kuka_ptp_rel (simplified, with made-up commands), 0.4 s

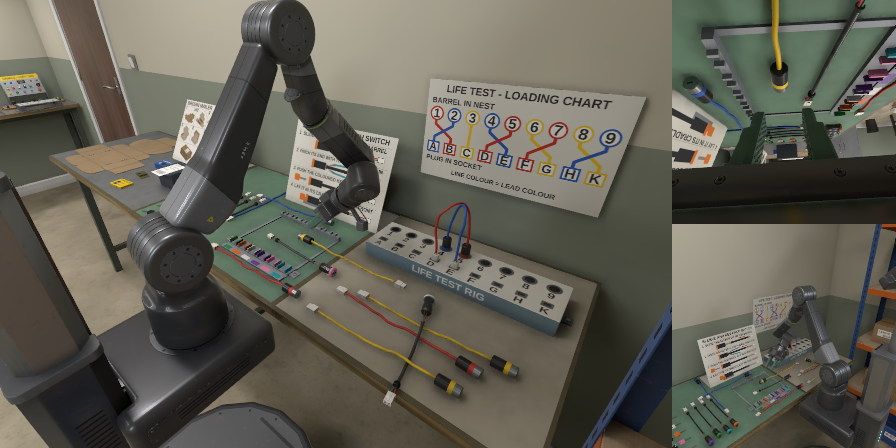R joints 8 46 90 49 65 49, 493 48 95, -4 70 -71, -100 -5 0, 35. Torso joints 466. Base. Camera -145 -575 605, 65 56 -51, 64 -76 -2

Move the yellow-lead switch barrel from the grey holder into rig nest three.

PTP_REL {A1 0.00, A2 1.80, A3 0.85, A4 2.26, A5 -2.67, A6 -1.39}
